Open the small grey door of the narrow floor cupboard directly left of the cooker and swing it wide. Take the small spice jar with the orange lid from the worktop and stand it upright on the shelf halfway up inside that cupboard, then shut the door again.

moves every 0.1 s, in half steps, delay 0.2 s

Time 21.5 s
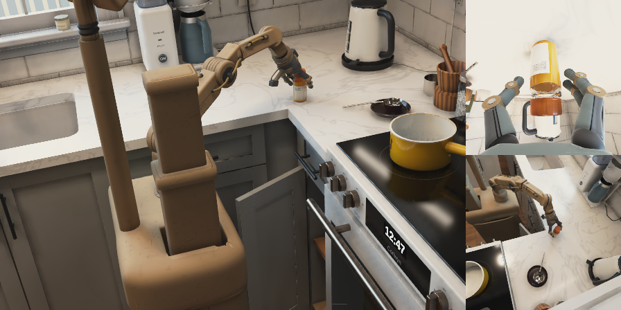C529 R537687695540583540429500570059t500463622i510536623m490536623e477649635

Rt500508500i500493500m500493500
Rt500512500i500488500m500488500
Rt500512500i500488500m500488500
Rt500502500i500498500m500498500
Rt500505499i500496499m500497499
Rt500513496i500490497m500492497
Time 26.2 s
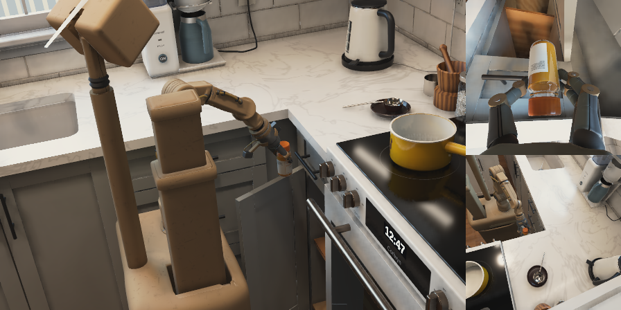C529 R519725646548584524455500589034t500476622i510525623m490522622e453652606

R500538500e500540500
R500540500e500540500
R500540502e500540500
R500538502e500540500
R500534502e498540498
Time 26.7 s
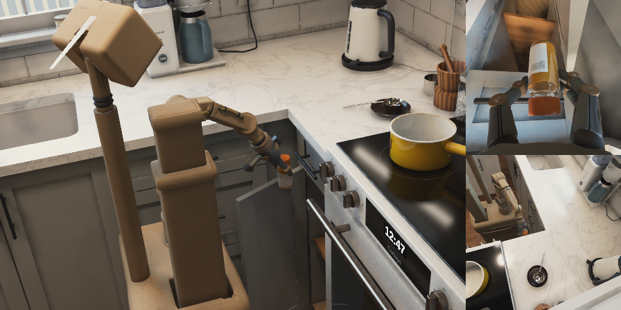C529 R519736646548584524455500589034t500476622i510525623m490522622e453663606

R500528502e496540496
R500518502e496528498
R500508502t500520493m500487497
hold
hold
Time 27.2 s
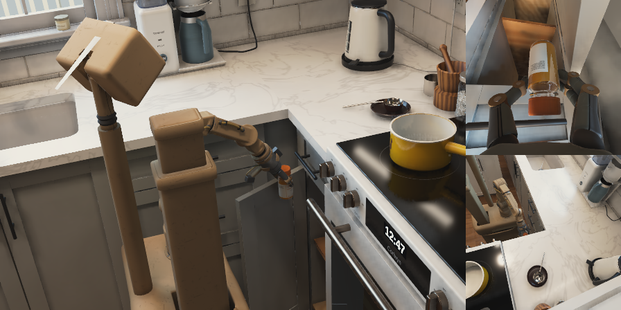C529 R519744646548584524455500589034t500476622i510525623m490522622e452673605

hold
R510514497500504500500
R524528493498510502500
R534542490498514502500
R541552488498516502500
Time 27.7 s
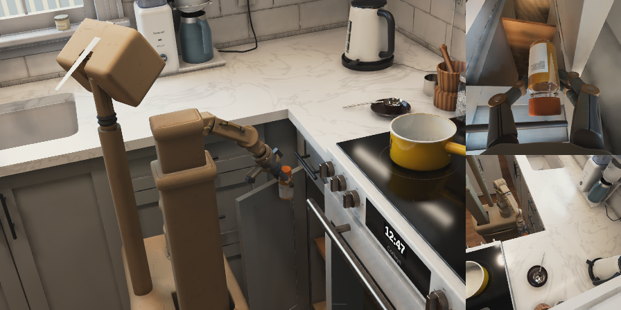C529 R520746646548584524456500590034t500476622i510525623m490522623e453673606

R546560490496520504500
R546566494496522504500
R546574500498526504500
R546582504500528506500
R546588508500526504500
